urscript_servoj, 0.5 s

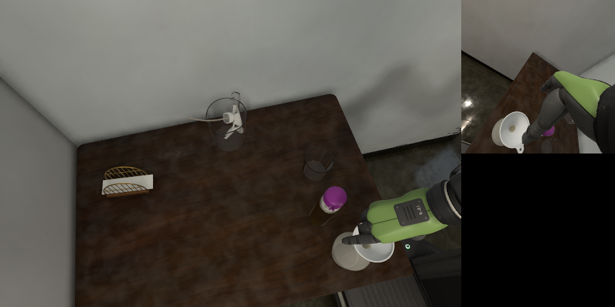R joints -2 4 142 -107 6, 386 -175 316, -6 -1 -100, 99 -8 -6, 70, tips 15 -11 123, 15 104 124, 7 43 74, -10 40 66. Torso joints 868. Camera 644 -120 898, -5 -43 -90, -98 20 -5
servoj([-0.0364, 0.0702, 2.4748, -1.8594, 0.0962])
rq_move(70)
set_thumb([0.015, -0.011, 0.123])
set_index([0.015, 0.104, 0.124])
set_middle([0.007, 0.043, 0.074])
set_ring([-0.010, 0.040, 0.066])
set_torso([0.868])

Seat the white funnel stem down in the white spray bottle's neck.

servoj([0.0070, 0.0698, 2.4752, -1.9152, 0.0905])
rq_move(71)
set_middle([0.007, 0.043, 0.075])
